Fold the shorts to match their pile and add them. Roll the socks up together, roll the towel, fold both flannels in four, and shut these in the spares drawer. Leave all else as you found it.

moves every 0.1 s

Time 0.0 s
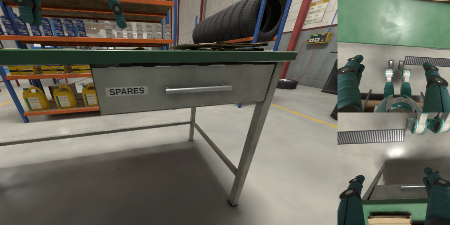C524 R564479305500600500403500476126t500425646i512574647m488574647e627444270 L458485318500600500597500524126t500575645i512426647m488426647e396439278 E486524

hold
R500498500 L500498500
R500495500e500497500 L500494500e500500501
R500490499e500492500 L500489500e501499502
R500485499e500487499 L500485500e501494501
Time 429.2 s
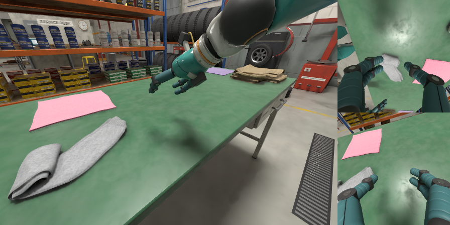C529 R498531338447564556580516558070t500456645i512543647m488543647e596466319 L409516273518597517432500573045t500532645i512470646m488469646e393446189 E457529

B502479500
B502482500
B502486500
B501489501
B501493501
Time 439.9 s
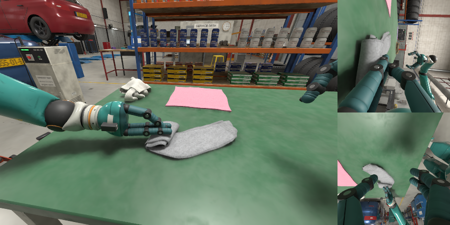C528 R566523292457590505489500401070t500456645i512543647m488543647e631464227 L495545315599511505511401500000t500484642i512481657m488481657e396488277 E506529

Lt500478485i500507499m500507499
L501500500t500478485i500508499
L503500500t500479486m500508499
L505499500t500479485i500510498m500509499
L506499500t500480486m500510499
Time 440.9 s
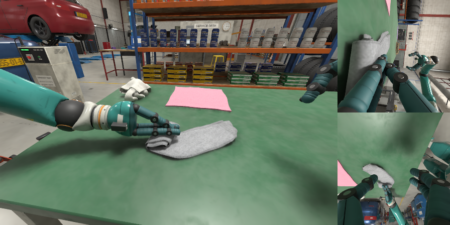C528 R566523292457590505489500401070t500456645i512543647m488543647e631464227 L501546315599511505511401501000t500480644i512477658m488478658e399489278 E506529

L509500501t500483489i500514498
L509500500t500484489
L509500500t500485490
L509500501
L508500501i500512498
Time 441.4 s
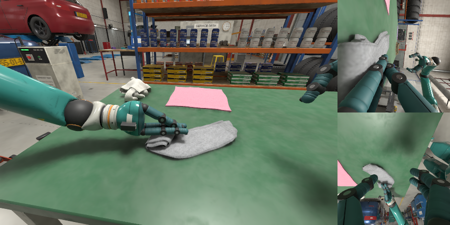C528 R566523292457590505489500401070t500456645i512543647m488543647e631464227 L506545316599511505511401501000t500481645i512479658m488479657e401491280 E506529

L508500500
L508500500
L507500500
L506500500
L505500500
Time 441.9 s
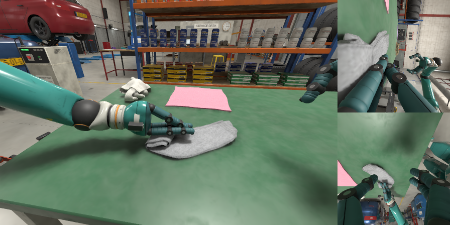C528 R566523292457590505489500401070t500456645i512543647m488543647e631464227 L510545316599511505511401501000t500481645i512479657m488479657e404491281 E506529

L503500500
hold
hold
L497500500
L493500500
L491500500
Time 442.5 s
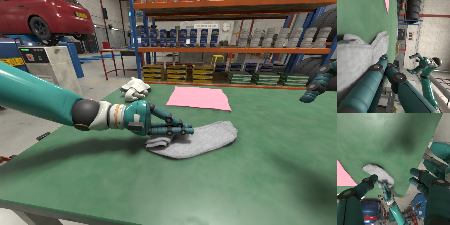C528 R566523292457590505489500401070t500456645i512543647m488543647e631464227 L509545316599511505511401500000t500481645i512479657m488479657e403491280 E506529

L492500500
L494500500
L496501500
L499502500500501500500
L500504500
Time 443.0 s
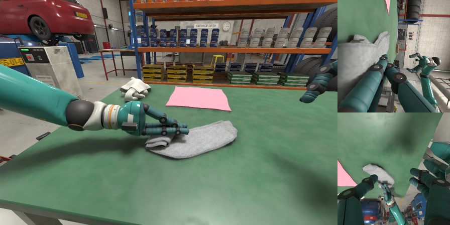C528 R566523292457590505489500401070t500456645i512543647m488543647e631464227 L506546316599511505511401500000t500481645i512479657m488479657e402491280 E506529

L501506500
L501507500
L501504500
hold
hold
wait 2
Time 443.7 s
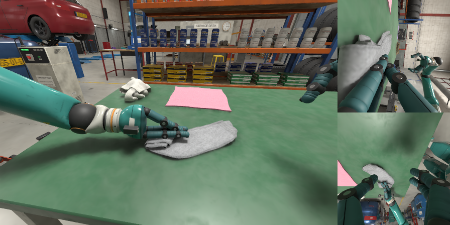C528 R566523292457590505489500401070t500456645i512543647m488543647e631464227 L507548316599511504511401500000t500481645i512479657m488479657e403492280 E506529

L503500500
L505500500
L507500500i500512498
L507500501i500513497
L507500501i500514497
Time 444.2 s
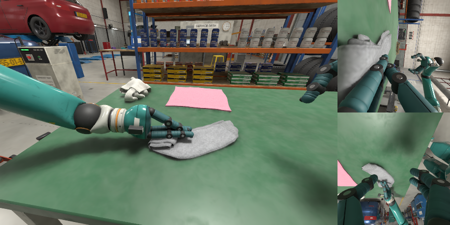C528 R566523292457590505489500401070t500456645i512543647m488543647e631464227 L510548316599511504511401500000t500481645i512480657m488479657e405493281 E506529

L508500501
L509500500i500512498
L509500500i500511498
L508500501
L509500501
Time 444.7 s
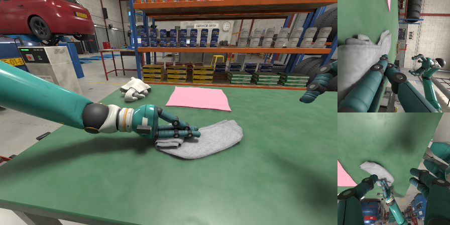C528 R566523292457590505489500401070t500456645i512543647m488543647e631464227 L514548316599511504511401500000t500481645i512480657m488480657e408494282 E506529

L509500500
L509500500
L508500501
L508500501
L508500500
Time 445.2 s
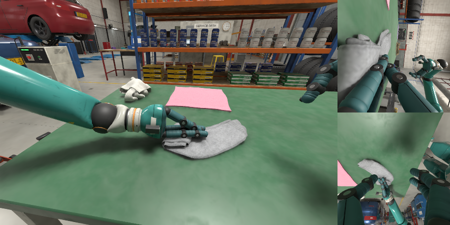C528 R566523292457590505489500401070t500456645i512543647m488543647e631464227 L519548316599511504511401500000t500481645i512480657m488480657e411495283 E506529

L507500500
L506500500
L506500500
hold
hold
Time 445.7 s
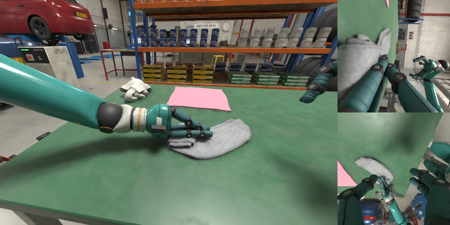C528 R566523292457590505489500401070t500456645i512543647m488543647e631464227 L522548316599511504511401500000t500481645i512480657m488480657e414496283 E506529

hold
R505499498500500499500 L499492500500500504500
R512497496500500498500 L498484500500500508500
R515496494500500498500 L497480501500500510500
R516496494499500498500 L497481500499500511500
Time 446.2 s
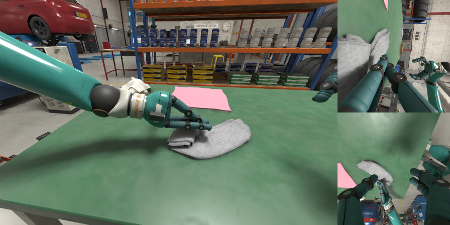C528 R571522290459591504490500401070t500456645i512543647m488543647e632462224 L521542316597523505523403501000t500481645i512480657m488480657e411486285 E506529

R515496495499500498500 L498481501499500512500
R513497496500500498500e502491491 L499483501499500513500
R511497496500500498500 L499486500498499513500t500484489
R509497497500500498500 L498489500498498513500t500484488i500510499m500510499
R508498497500500498500 L499490500498497514500t500485488
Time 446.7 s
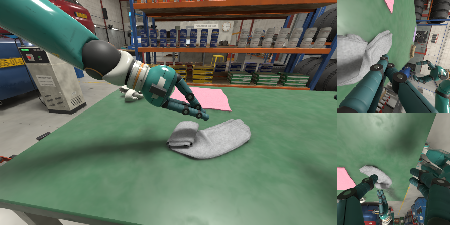C528 R578520288462593504489500401070t500456645i512543647m488543647e633459220 L520534317589546506546411504000t500481645i512480657m488480657e414464287 E506529

R508498497500500498500 L499490500497496515500t500484487
R508498497 L499491500497497515500t500484487
R508498498500500499500 L500491500498497514500t500483486i500509499m500509499
R507498498500500498500 L500492500498496515500t500479482
R506498498500500498500 L499493500497496515500t500481484m500508499
